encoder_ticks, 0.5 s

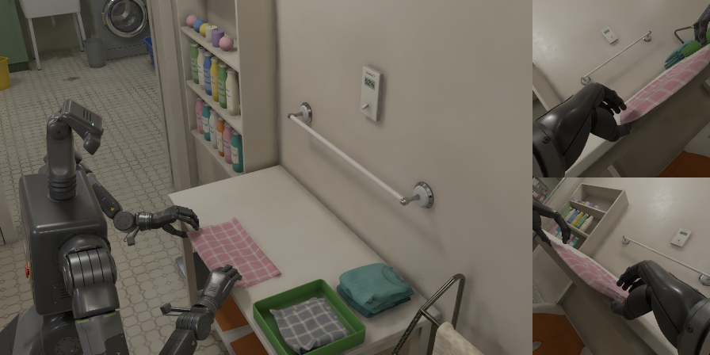R joints 3 39 -31 123 13 -5 16, 424 -66 756, 59 52 -62, 46 41 79, 31, tips 15 24 124, 21 70 125, 4 69 125, -13 68 122, -28 72 110. L joints 33 77 -79 124 -82 -47 134, 426 233 755, 73 -29 -61, -55 28 -79, 27, tips 15 -25 124, 21 -67 125, 4 -67 125, -13 -67 121, -28 -70 110. Torso joints 184. Base. Camera 1 -1249 1841, 37 78 -50, 90 -44 -2
2078,2493,1692,3443,2194,1996,2228,31,15,24,124,21,70,125,4,69,125,-13,68,122,-28,72,110,2428,2921,1148,3455,1111,1513,3573,27,15,-25,124,21,-67,125,4,-67,125,-13,-67,121,-28,-70,110,184,0,0,2048

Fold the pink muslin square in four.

2066,2498,1696,3444,2193,2005,2227,10,15,36,124,21,61,125,4,60,125,-13,58,122,-27,61,110,2420,2925,1144,3454,1099,1505,3581,10,15,-33,124,21,-57,126,4,-58,125,-13,-59,121,-28,-60,110,184,0,0,2048
